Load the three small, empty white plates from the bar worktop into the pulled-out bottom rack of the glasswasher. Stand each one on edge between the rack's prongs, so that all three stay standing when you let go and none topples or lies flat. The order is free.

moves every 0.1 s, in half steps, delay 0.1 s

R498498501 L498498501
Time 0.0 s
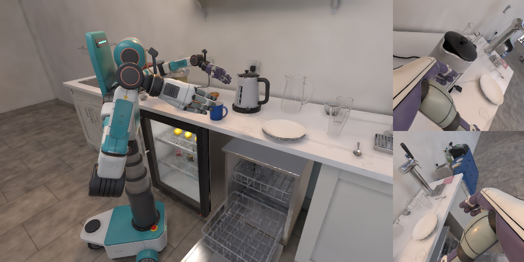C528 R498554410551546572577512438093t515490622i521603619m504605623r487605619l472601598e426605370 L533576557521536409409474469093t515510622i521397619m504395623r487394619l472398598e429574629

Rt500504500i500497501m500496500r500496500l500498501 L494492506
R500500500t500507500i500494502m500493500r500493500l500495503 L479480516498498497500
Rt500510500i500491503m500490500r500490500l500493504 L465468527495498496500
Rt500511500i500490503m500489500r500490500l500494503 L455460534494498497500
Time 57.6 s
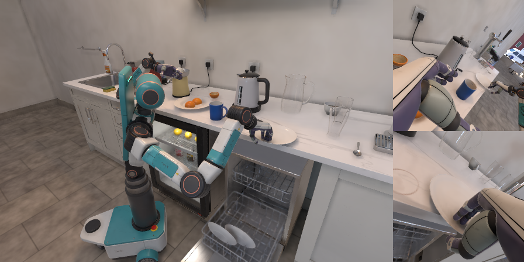C528 R567625455521597513584475548030t515526622i521571623m504573623r488569619l472567608e492639399 L459572568531533411406497466093t515510622i521397619m504395623r487394619l472398598e362613617

R500502500517500472500t500504500r500495500
R500502500517500472500t500501500i500497500m500499500r500498500l501501500
R498502501517500472500t500508497i499492499m500496499r500499500
R498504501517500472500t500501500i500497500m500498500l501500500
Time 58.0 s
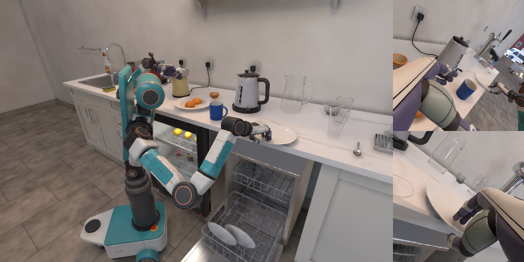C528 R567625456541588524576453544026t515530622i521569623m504573623r488564619l472566608e484647394 L459572568531533411406497466093t515510622i521397619m504395623r487394619l472398598e362613617

R500506500517500472500t500501500i500496500m500496500l500499500
R500506500516500471500i500498500m500496500
R501506502517500472500m500495500
R501506502516500475500m500495500
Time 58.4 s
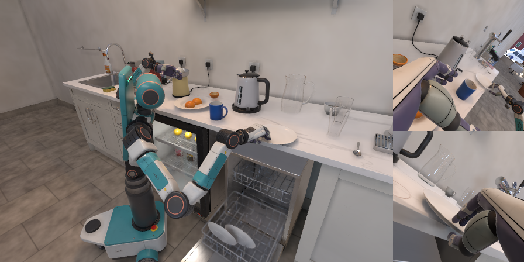C528 R568625456559574534564432537019t515532622i521564623m504568623r488564619l473565608e475657392 L459572568531533411406497466093t515510622i521397619m504395623r487394619l472398598e362613617

R500506500512500477500t501508497i500495499m500498499
R500506500512500480500t502519493i500489497m500496498
R502504499509500483500t500499500i500501500m500499500
R501502502t500503499i500499500m500498500r500495500l500496500
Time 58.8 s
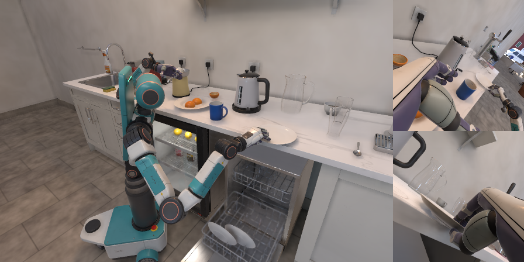C528 R569626457569560540552420529005t516540619i521558622m504563622r488564619l473565608e469665394 L459572568531533411406497466093t515510622i521397619m504395623r487394619l472398598e362613617

Rt500505498i500497499m500498500
R500498500502500499500m500497499r500501500l500501500
Rt499493503i500504501m500500501r500499500l500501500
Ri500507501m500498501r500496500l500497500
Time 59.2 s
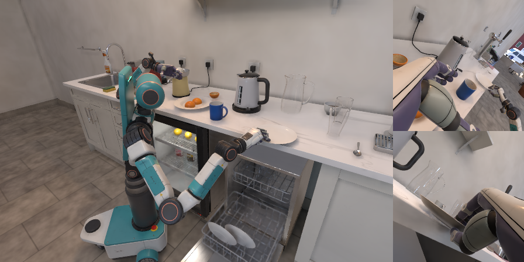C528 R569626457571557541550418528005t516539619i521558622m504561622r487562619l472564608e468667395 L459572568531533411406497466093t515510622i521397619m504395623r487394619l472398598e362613617

Rm500498501r500495500l500497500
Rm500496501r500495500l500496500
Rm500495500r500495500l500496500
Rm500495500r500499500
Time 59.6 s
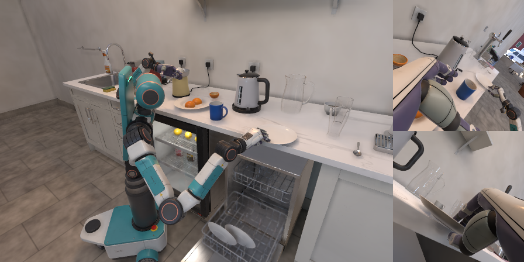C528 R569626457571557541550418528014t515533622i521564623m504558623r487557620l472560608e468667395 L459572568531533411406497466093t515510622i521397619m504395623r487394619l472398598e362613617

Rm500494500l500496499
Rt501508498i500495499m500498499r500497499l500498500
Rt502521492i499488497m500495496r501496498
Rt504531485i499482495m501491494r501495498
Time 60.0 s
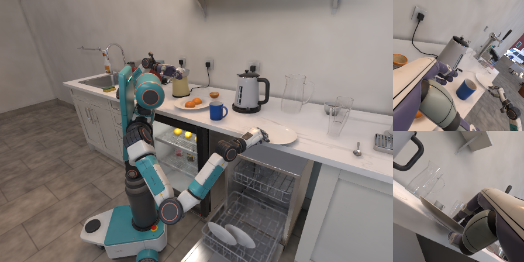C528 R569626457571557541549418528004t515539621i521559622m504556623r487556620l472556607e468667395 L459572568531533411406497466093t515510622i521397619m504395623r487394619l472398598e362613617

Rt504528485i499484495m501490495r501494498l501498500
Rm501489495l501497499
Rt504528485i500487495m500487495
R497488499r501494497
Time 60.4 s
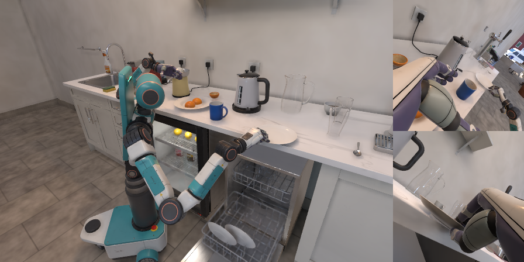C528 R569626457571557541549418528000t515540620i520554621m504555623r487555620l472555607e468667395 L458572568531533411406497466093t515510622i521397619m504395623r487394619l472398598e362613617

R496474497r501493497l500502500
R496458497t504529484r501494498l500503501
R496448497r500497499l500504501
R496440497
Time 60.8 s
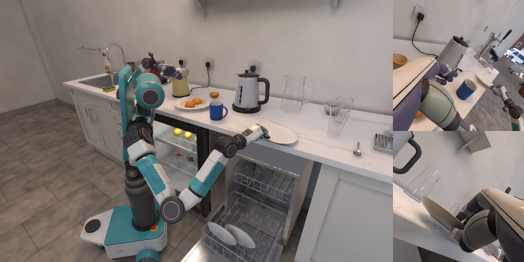C528 R569618457571557541550418528000t516542620i522556621m502554623r488552619l473558608e471664394 L459572568531533411406497466093t515510622i521397619m504395623r487394619l472398598e362613617

R497434499t503527485i498484494r500497499l500499500
R497434499500502500500
R499444498
R499464498t502526485i502481493r500499500l500498500
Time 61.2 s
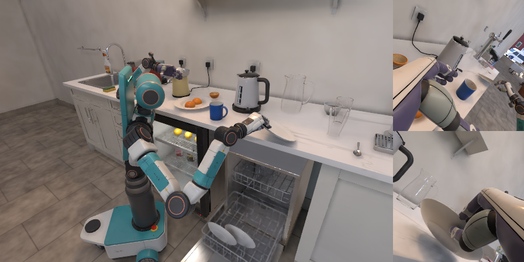C528 R568606456571558541551418528000t516543620i518558621m502552623r488550618l473557607e478657394 L459572568531533411406497466093t515510622i521397619m504395623r487394619l472398598e362613617

R497486499r500499500
hold
Ri493484494r501495498l500498500
R496494497
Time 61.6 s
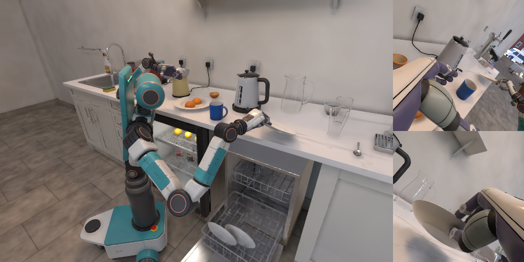C528 R568604456571558541551418528000t518540621i529554621m502552622r487553619l473556607e478656394 L459572568531533411406497466093t515510622i521397619m504395623r487394619l472398598e362613617

R486488487500496500500
R473478476497494504500t500529484l502498500
R462468464494492506500l500499500
R452460456493490508500
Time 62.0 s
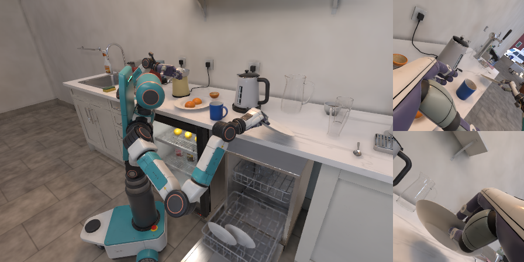C528 R563601452567561542552421532000t517540621i524555621m502552622r488551619l473554607e475651389 L459572568531533411406497466093t515510622i521397619m504395623r487394619l472398598e362613617

R443454447492488511500
R436450439489488513500
R431454438486486517500i496484493r501496498l501499500
R431466442486484519500
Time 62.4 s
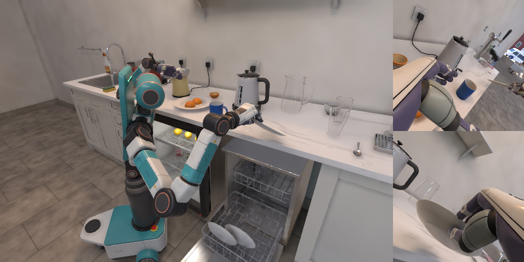C528 R551592441558570542556428541000t517540621i524555621m502552622r488551619l473554607e470641381 L459572568531533411406497466093t515510622i521397619m504395623r487394619l472398598e362613617

R437494457482482521500
R449522474479482521500t500527485l499499500
R461550492478484522500
R468570504477486524500
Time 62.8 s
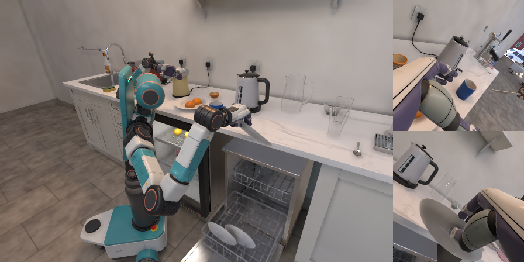C528 R537596433538585537560447560000t517542620i521557621m502552622r489550618l473552607e463632374 L459572568531533411406497466093t515510622i521397619m504395623r487394619l472398598e362613617

R475582512476486523500
R478588517476486523500
R479594521478486522500
R480596522480488518500t499526485
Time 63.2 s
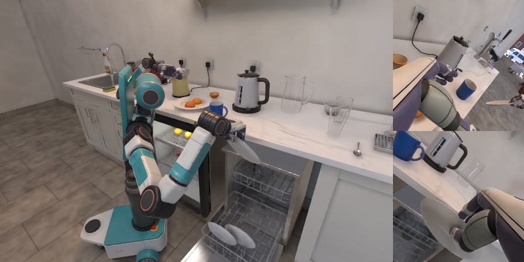C528 R532616436519595523560470574000t517542620i521557621m502552622r489550618l472552607e460633374 L459572568531533411406497466093t515510622i521397619m504395623r487394619l472398598e362613617

R486598524483490514500
R491598525485494513500
R492600527488494511500
R493600529489494509500
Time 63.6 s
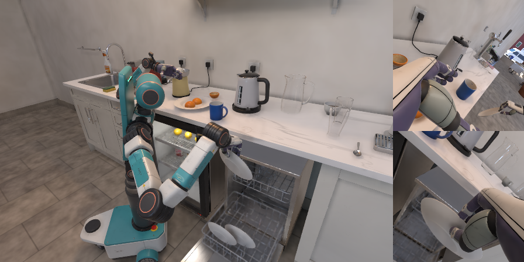C528 R529639441508599513558485580000t517542620i520557621m502552622r489550618l472552607e458639374 L459572568531533411406497466093t515510622i521397619m504395623r487394619l472398598e362613617

R493600529489494509500
R493598529489494509500t498526485m503491495
R493598529490496510500
R495600528490496510500
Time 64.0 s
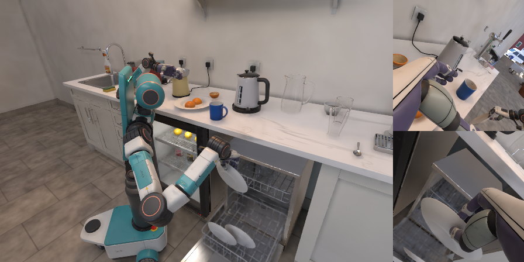C528 R527662447500600504556497583000t517542620i520557621m505552623r489550618l472552607e458646376 L459572568531533411406497466093t515510622i521397619m504395623r487394619l472398598e362613617

R495600528491494508500m500494497
R495598528491494508500
R497598527491496508500
R499600523491498505500
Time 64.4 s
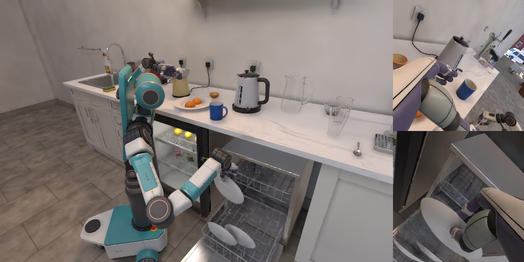C528 R526684453493600497552507585000t516542620i520557621m505553623r488550618l472552607e460655382 L459572568531533411406497466093t515510622i521397619m504395623r487394619l472398598e362613617

R503602521495498503500
R505600520497498502500t498525486m500493497r500496498
R508598518
R509596516
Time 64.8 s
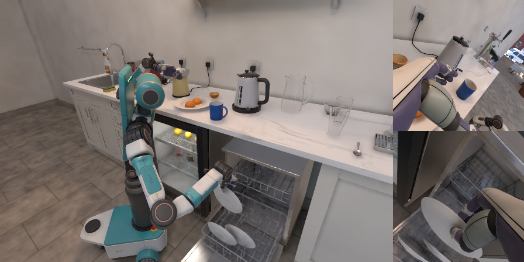C528 R527704457491599493551511585000t516542620i520557621m504553623r488550618l472552607e459663386 L459572568531533411406497466093t515510622i521397619m504395623r487394619l472398598e362613617

R508586514
R507576512
R507560508
R504544507
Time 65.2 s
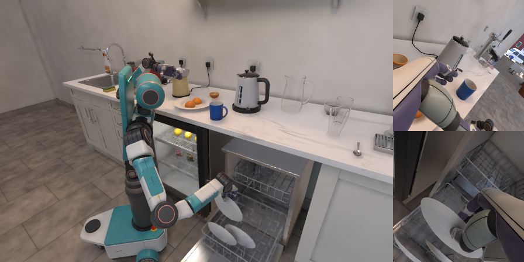C528 R529723460491599493551511585000t516542620i520557621m504553623r488550618l472552607e458671392 L459572568531533411406497466093t515510622i521397619m504395623r487394619l472398598e362613617

R502522503
hold
hold
R500496500500500500500
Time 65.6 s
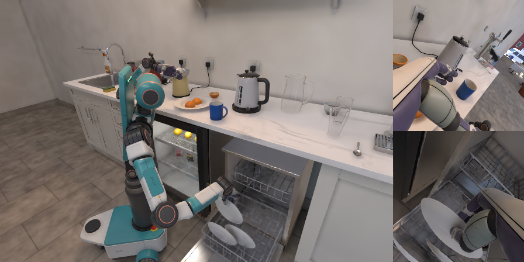C528 R530728460491599493551510585000t516542620i520557621m504553623r488550618l472552607e458673394 L459572568531533411406497466093t515510622i521397619m504395623r487394619l472398598e362613617

R500500500
R501514502503494501500
R504534503505488502500
R507550505508486502500
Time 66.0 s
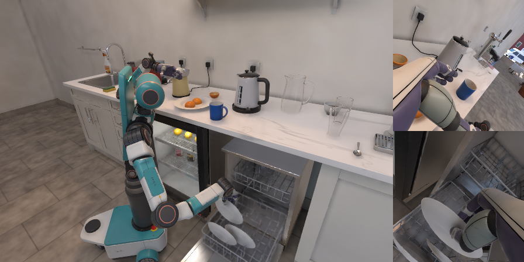C528 R530731460490599494548510587000t516542620i520557621m504553623r488550618l472552607e458674395 L459572568531533411406497466093t515510622i521397619m504395623r487394619l472398598e362613617

R508558507509486500500
R507560508506490499500
R507558508504494500500
R507556508
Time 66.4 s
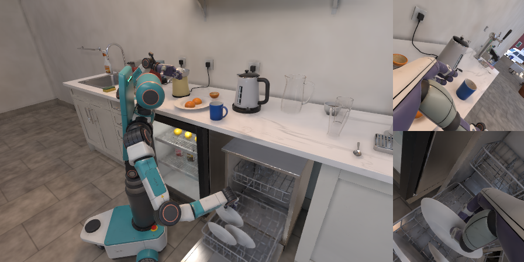C528 R532746462490599499540505592000t516542620i520557621m504553623r488550618l472552607e460679402 L459572568531533411406497466093t515510622i521397619m504395623r487394619l472398598e362613617

R507554508
R504546507
R503536505
R503528505r501495497
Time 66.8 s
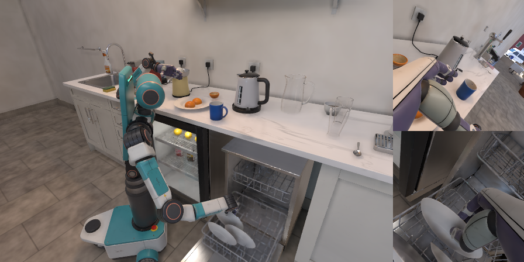C528 R533756464490599499540505592000t516542620i520557621m504553623r488550618l472552607e461682407 L459572568531533411406497466093t515510622i521397619m504395623r487394619l472398598e362613617

R502524503t497524487
R502520503
R502518503
R502518503r501496498
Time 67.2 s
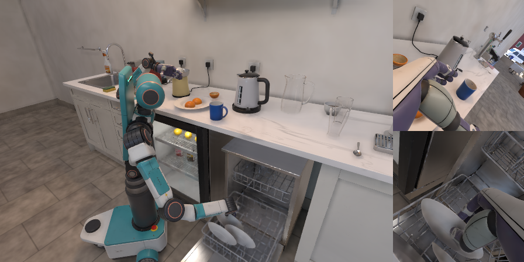C528 R533762464490599499540505592000t515542620i520557621m504553623r488550618l472552607e462684411 L459572568531533411406497466093t515510622i521397619m504395623r487394619l472398598e362613617

R502516503
R501508502
R500502500
hold
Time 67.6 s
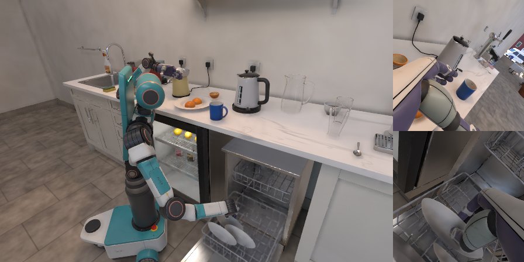C528 R534765465490599499540505592000t515542620i520556621m504553623r489550618l472552607e463685414 L459572568531533411406497466093t515510622i521397619m504395623r487394619l472398598e362613617

hold
R500498500t498519490i500487495m500495497r500497499
Rt499507497i500495498m500498499r500499500
Rt500499500i500501500m500501500r500501500
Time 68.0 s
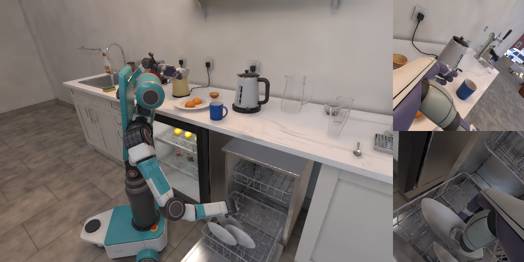C528 R534765465490599499540505592000t516541620i521557621m504553623r488550618l472552607e463685414 L459572568531533411406497466093t515510622i521397619m504395623r487394619l472398598e362613617

Rl500501500
Rt499499500i500501500m500501500r500501499l500502500
Rm500501500r500501500
Rt500498499i500503500m500503500r500503500l500504501
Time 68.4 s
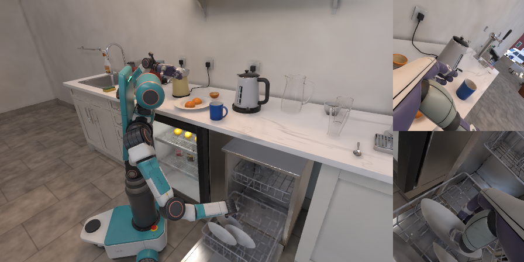C528 R534765465490600499540505592003t516539621i521559621m504555623r488552618l473554607e463685414 L459572568531533411406497466093t515510622i521397619m504395623r487394619l472398598e362613617

Rt500492500i500508501m500507500r500508501l500508501
Rt500491500i500509501m500509499r500508501l499508501
Rt499493501i500508501m500507500r499509501l500509500
R500496500t500497501i500504501m500504500r499506501l500507500
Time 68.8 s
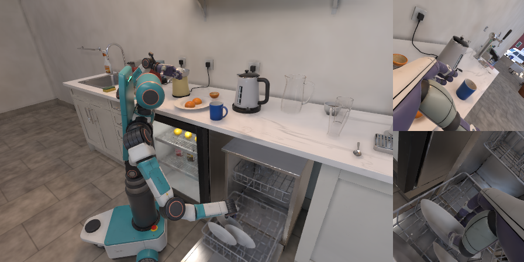C528 R534765465490600499540505592020t515531621i521568622m504563623r488561619l472562608e463685414 L459572568531533411406497466093t515510622i521397619m504395623r487394619l472398598e362613617

R499484498t500500501i500501500l500506500
R497468495i500499500r500502500
R493452492i500498500r500501500l500500499
R492438491i500498500l500499500
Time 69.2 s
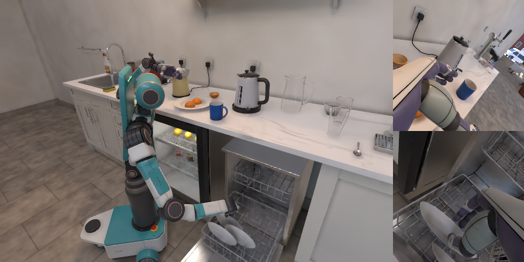C528 R533758464490600499540505592021t515531622i521568623m504565623r488565619l472568608e461684409 L459572568531533411406497466093t515510622i521397619m504395623r487394619l472398598e362613617

R490424487500502500500i500497500
R488412484502504499500t500497500i501500500m500503500r500503500l500503500
R484408479508510493500t500494500i500504500m500506500r500507500l500506500
R479412475512516489500t500491500i500508500m500509500r500509500l500509499
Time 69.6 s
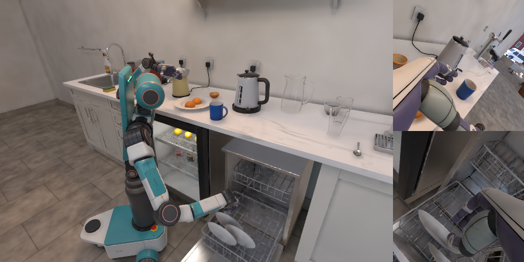C528 R531743461492600500542503591022t515529622i521566623m504566623r488566619l472568608e459679402 L459572568531533411406497466093t515510622i521397619m504395623r487394619l472398598e362613617

R477426472515520485500t500489500i500511500m500510500r500511500l500509499
R477442472516524484500t500488500i500511500m500511500r500511500l500511498
R478452473518526483500t500488500i500512500m500511500r500511500l500511498
R478454473518526483500i500508500m500508500r500508500l500507498
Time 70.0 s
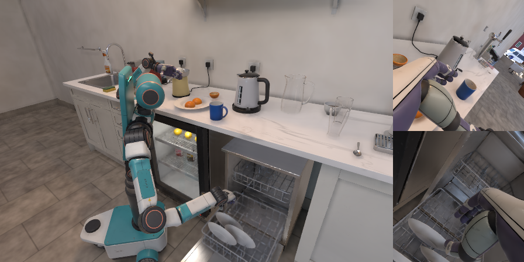C528 R527727456505599511556488582047t515517622i521579623m504579623r487579619l472581607e447672388 L459572568531533411406497466093t515510622i521397619m504395623r487394619l472398598e362613617

R479456475518524483500t500495500l500504499e432476469
R480460477516522484500
R484466479513520486500
R488470482511516487500
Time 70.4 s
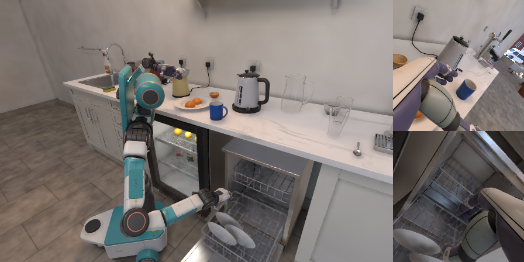C528 R523718451520596521566471569059t515510622i521585623m504585623r487585619l472586605e432666381 L459572568531533411406497466093t515510622i521397619m504395623r487394619l472398598e362613617

R489478485509514491500
R491484489508510493500
hold
R499498498
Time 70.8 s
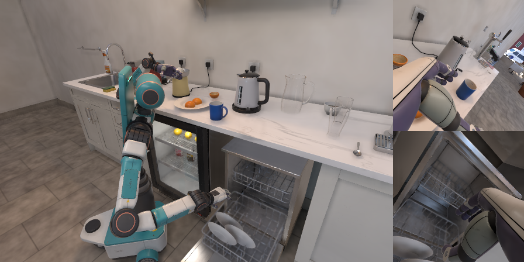C528 R521713448528593525570462561060t515510622i521585623m504585623r487585619l472587605e423664379 L458572568531533411406497466093t515510622i521397619m504395623r487394619l472398598e362613617

hold
hold
hold
hold
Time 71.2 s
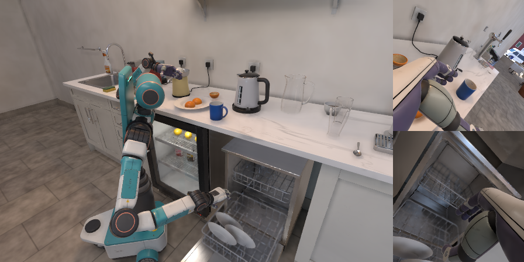C528 R521713448528593525570462561060t515510622i521585623m504585623r487585619l472587605e423664379 L458572568531533411406497466093t515510622i521397619m504395623r487394619l472398598e362613617

hold
hold
hold
hold
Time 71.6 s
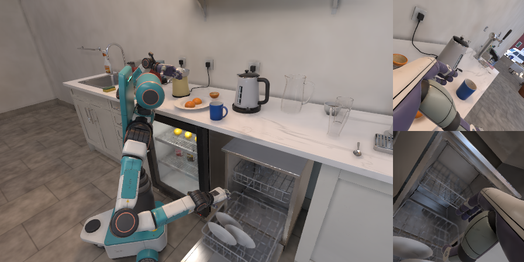C528 R521713448528593525570462561060t515510622i521585623m504585623r487585619l472587605e423664379 L459572568531533411406497466093t515510622i521397619m504395623r487394619l472398598e362613617

hold
hold
hold
hold
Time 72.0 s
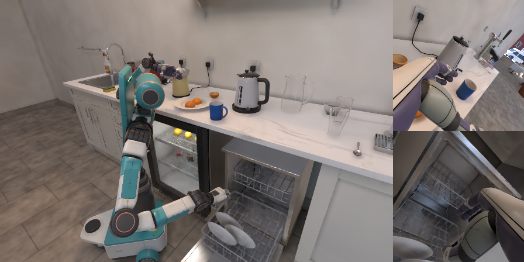C528 R521713448528593525570462561060t515510622i521585623m504585623r487585619l472587605e423664379 L459572568531533411406497466093t515510622i521397619m504395623r487394619l472398598e362613617

hold
hold
hold
hold
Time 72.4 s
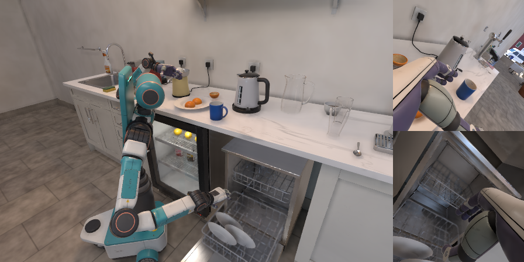C528 R521713448528593525570462561060t515510622i521585623m504585623r487585619l472587605e423664379 L459572568531533411406497466093t515510622i521397619m504395623r487394619l472398598e362613617

done
